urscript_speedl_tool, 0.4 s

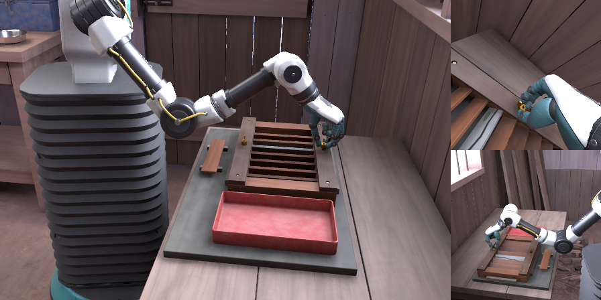R 265 511 1041, 0 100 0, 100 0 -6, 6, tips 15 34 124, 24 55 126, 6 55 125, -9 40 60, -21 40 54. Base. Camera 603, 1 46 89, 100 -1 0

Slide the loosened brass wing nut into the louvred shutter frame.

speedl(in_tool([0.000, -0.001, -0.016, 0.00, 0.00, -0.06]), a=5)
rq_move(255)
set_thumb([-0.002, -0.009, 0.004])
set_index([0.000, 0.002, 0.002])
set_middle([0.001, 0.004, 0.003])
set_ring([0.000, 0.002, -0.004])
set_little([-0.003, 0.002, -0.006])
set_base([0.000, 0.000, 0.000])
